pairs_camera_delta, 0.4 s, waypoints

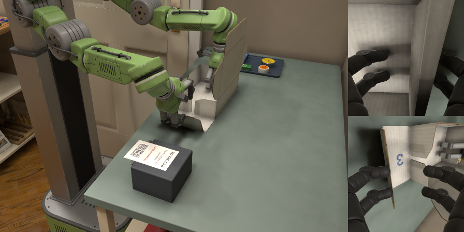R 24 -27 977, 32 26 91, 33 -93 15, 44, tips 19 -28 130, 18 32 130, -18 32 130, -18 -29 130. L 167 -109 1245, 0 84 54, 46 -48 75, 49, tips 18 32 131, 18 -32 130, -18 -32 130, -18 32 131. Base. Camera 597, 0 -83 -55

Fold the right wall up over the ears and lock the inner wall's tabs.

R: position x=-16 y=+49 z=-5 rotation rx=-13.5 ry=-4.0 rz=+6.2 grip=+3 thumb thumb_x=+0 thumb_y=-4 thumb_z=+2 index index_x=+0 index_y=+0 index_z=+0 middle middle_x=+0 middle_y=+0 middle_z=+0 ring ring_x=+0 ring_y=-5 ring_z=+2 | L: position x=-2 y=+11 z=+8 rotation rx=+1.2 ry=-0.1 rz=-0.3 grip=+12 thumb thumb_x=+0 thumb_y=-1 thumb_z=+0 index index_x=+0 index_y=-12 index_z=+6 middle middle_x=+0 middle_y=-10 middle_z=+4 ring ring_x=+0 ring_y=+0 ring_z=+0 | base forward=+0 left=+0 turn_left=+0.0
